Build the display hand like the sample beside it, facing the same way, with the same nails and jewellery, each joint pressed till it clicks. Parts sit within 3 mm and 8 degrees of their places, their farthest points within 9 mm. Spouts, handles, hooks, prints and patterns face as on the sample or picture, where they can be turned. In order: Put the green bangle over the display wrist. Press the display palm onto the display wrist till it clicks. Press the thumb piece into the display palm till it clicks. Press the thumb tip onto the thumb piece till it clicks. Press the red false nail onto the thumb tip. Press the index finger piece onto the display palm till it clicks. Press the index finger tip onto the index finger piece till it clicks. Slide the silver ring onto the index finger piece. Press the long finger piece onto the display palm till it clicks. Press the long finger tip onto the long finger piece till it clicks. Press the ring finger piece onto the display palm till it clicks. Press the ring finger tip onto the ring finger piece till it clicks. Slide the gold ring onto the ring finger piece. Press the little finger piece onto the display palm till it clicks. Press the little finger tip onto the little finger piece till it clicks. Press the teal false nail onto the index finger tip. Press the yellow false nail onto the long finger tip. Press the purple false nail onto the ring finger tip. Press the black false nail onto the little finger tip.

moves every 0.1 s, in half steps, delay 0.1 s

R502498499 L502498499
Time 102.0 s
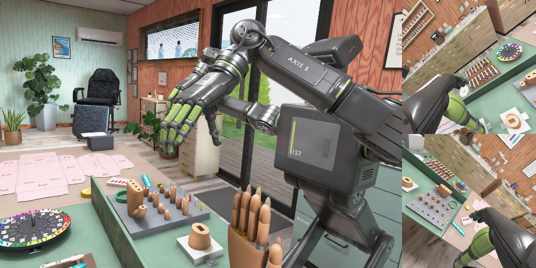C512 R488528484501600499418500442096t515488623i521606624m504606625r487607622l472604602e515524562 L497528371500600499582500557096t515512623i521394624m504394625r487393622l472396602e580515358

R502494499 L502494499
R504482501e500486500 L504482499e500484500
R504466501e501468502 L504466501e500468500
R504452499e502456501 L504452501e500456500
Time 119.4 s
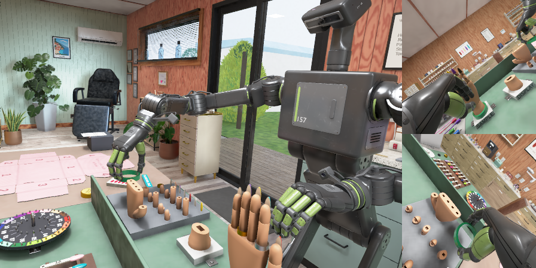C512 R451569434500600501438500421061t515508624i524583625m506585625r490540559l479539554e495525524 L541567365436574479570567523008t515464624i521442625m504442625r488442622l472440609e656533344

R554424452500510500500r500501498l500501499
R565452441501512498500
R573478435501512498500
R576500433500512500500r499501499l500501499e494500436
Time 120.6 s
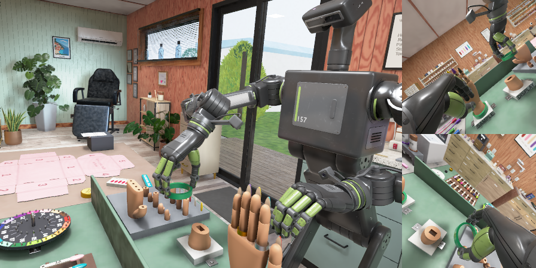C512 R492565396500600501420501441061t515509624i523584626m506585625r490542556l478541551e495528486 L541567365436574479570567523008t515464624i521442625m504442625r488442622l472440609e656533344

R546534460500508500500e525514446
R532536473500506500500
R518534488
R507528498
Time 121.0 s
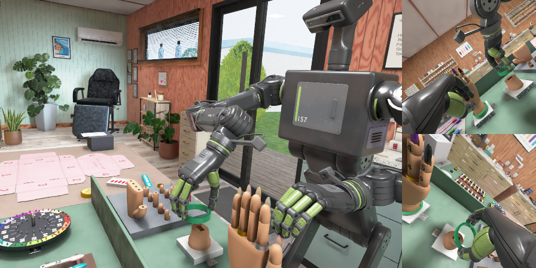C512 R502573387500600501416501446061t515509624i523584626m506585625r490542556l478541551e501532475 L542566364436574479570567523008t515464624i521442625m504442625r488442622l472440609e656533344

R499516502
hold
hold
hold
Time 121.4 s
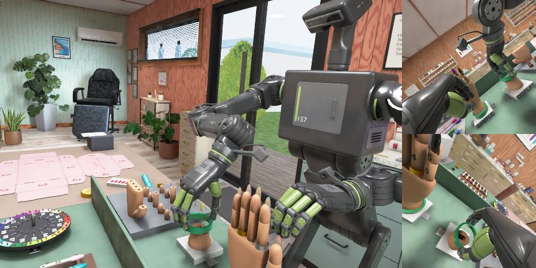C512 R503578386500600501415501447061t515509624i523584626m506585625r490542556l478541551e502535474 L541567365436574479570567523008t515464624i521442625m504442625r488442622l472440609e656533344

hold
R501498504
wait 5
R499498504
hold
hold
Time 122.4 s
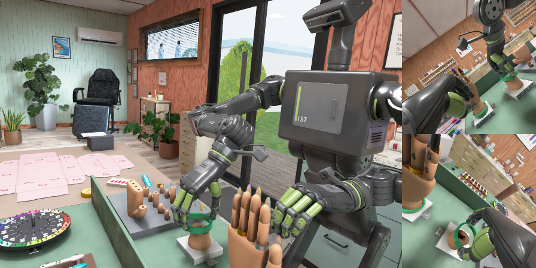C512 R503578386500600501415501447061t515509624i523584626m506585625r490542556l478541551e502535474 L541567365436574479570567523008t515464624i521442625m504442625r488442622l472440609e656533344

hold
R506502500
R513508497
R511522499
R504532501t500518499i500491499r500501500l500501500
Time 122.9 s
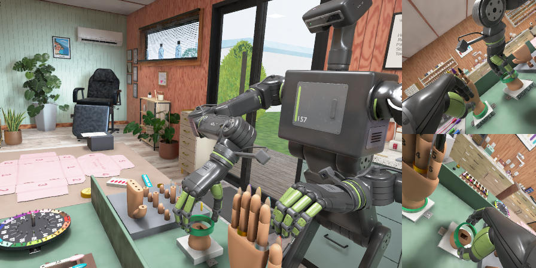C512 R504581386500600501415501447061t515509624i523584626m506585625r490542556l478541551e503536474 L541567365436574479570567523008t515464624i521442625m504442625r488442622l472440609e656533344

R501538502
R501538502
R501528502
R501518502
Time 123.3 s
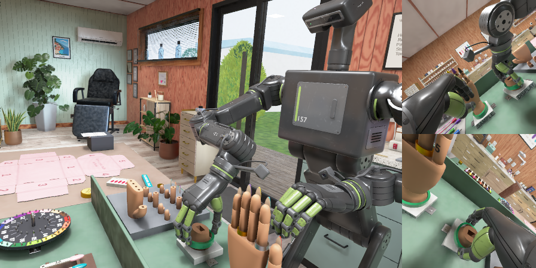C512 R505588386500600501415501447061t515508624i524583625m506585625r490543556l478542551e504539474 L541567365436574479570567523008t515464624i521442625m504442625r488442622l472440609e656533344

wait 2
Rt501514499i499494500m500493499
R499498502t500505500i500498500m500498500
Rt500499500i500501500m500501500
R501496502t500497500i500503500m500503500
R501484502t500495500i500505500m500505500e494488498
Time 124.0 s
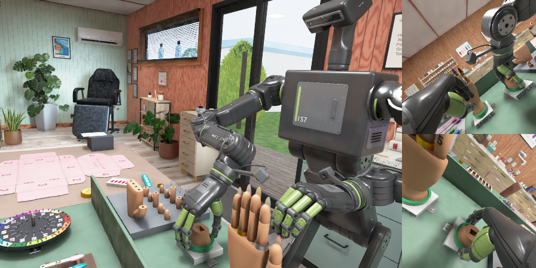C512 R505589386500600501415501447063t514507624i524584625m506586625r490543556l478542551e505540474 L541567365436574479570567523008t515464624i521442625m504442625r488442622l472440609e656533344

R501468502t500492500i500509500m500508500r500498504l501498503e490478497
R499450502t500495500m500505500r500499503l500499503
R499438502i500504500r500498506l500499504
R501444502r500500504
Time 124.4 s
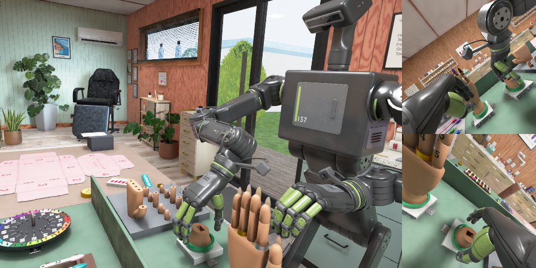C512 R505584386500600501415501447078t514500624i524593626m507594625r490542559l478541553e503537474 L541566365436574479570567523008t515464624i521442625m504442625r488442622l472440609e656533344

R501460502r500500504l501498504
R501478502r500500502
Rr500500502l501499503
Rr500500502
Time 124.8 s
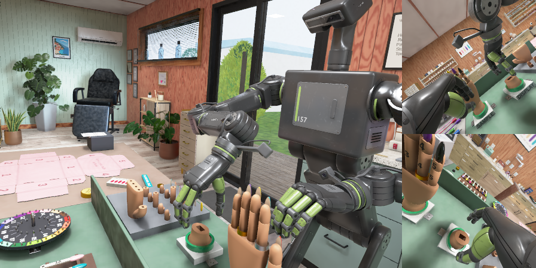C512 R505575386500600501415501447079t514500624i524594626m507594625r490541564l478539558e502533473 L541567365436574479570567523008t515464624i521442625m504442625r488442622l472440609e656533344

hold
Rt501506500i499495500m500494500r500499501
R499486504t501512500i499489500m500488500r500499501
R492474508t500512500i500489500m500488500
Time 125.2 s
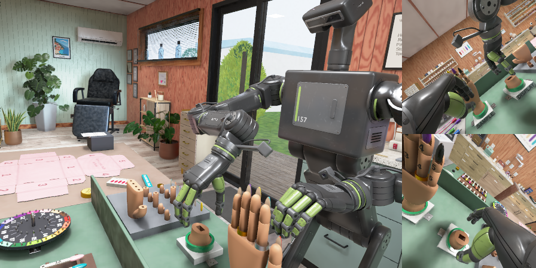C512 R505575386500600501415501447072t515503624i524591626m507590625r490541566l479539559e502533473 L541567365436574479570567523008t515464624i521442625m504442625r488442622l472440609e656533344

R477470517t500511500i500489500m500488500
R462476527t500510500i500490500m500495500
R440480540t500503500i500495500m500495500
R423482550t500502500i500496500m500496500e474484559
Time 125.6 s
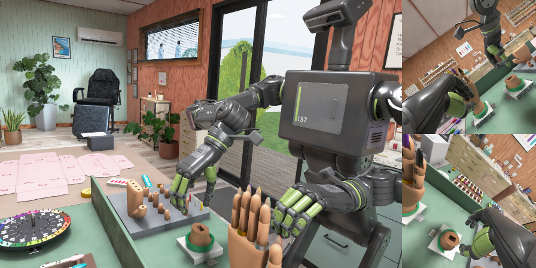C512 R499569389500600501415501447045t515517624i524576626m506578625r490540566l479539559e500531476 L541567365436574479570567523008t515464624i521442625m504442625r488442622l472440609e656533344

R412482557t500499500m500499500e474482566
R410482559t500507499i500495499m500497499r500500499l500500499e479482565
R407482560t500503500i500498500r500500499l501500500
R408482558499500502500t500508499i500496499m500495499r500500498l500500499
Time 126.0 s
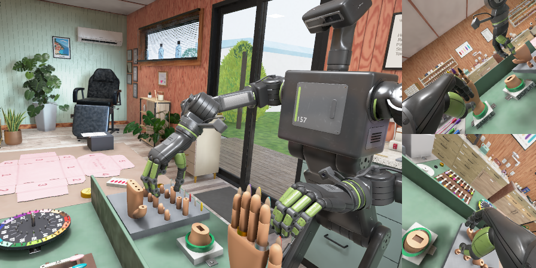C512 R479566401501600501415501447038t515520624i524572625m506574625r490540566l479539559e494528490 L541566365436574479570567523008t515464624i521442625m504442625r488442622l472440609e656533344

R418482553t500499500i500502500m500501500r500500501l500500501
R430486546m500502501r500500501
R448498534
R465514524
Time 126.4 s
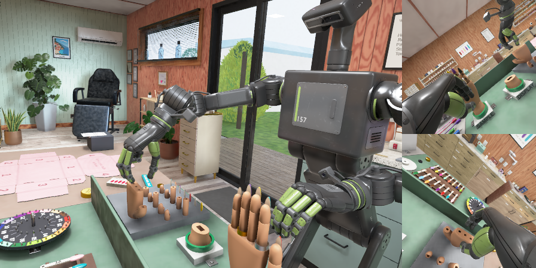C512 R461564412500600501416501446038t515521624i524573625m506574625r490540566l478539560e492525501 L541566365436574479570567523008t515464624i521442625m504442625r488442622l472440609e656533344

R484532512
R497540505
R501538502
R501524502
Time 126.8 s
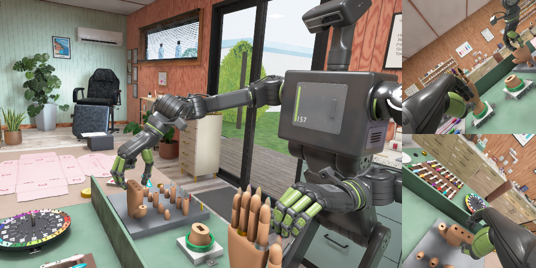C512 R459571413500600501416501447039t515520624i524574625m506574625r490540566l478539560e493528503 L541567365436574479570567523008t515464624i521442625m504442625r488442622l472440609e656533344

R501512502
Re498494499
hold
hold
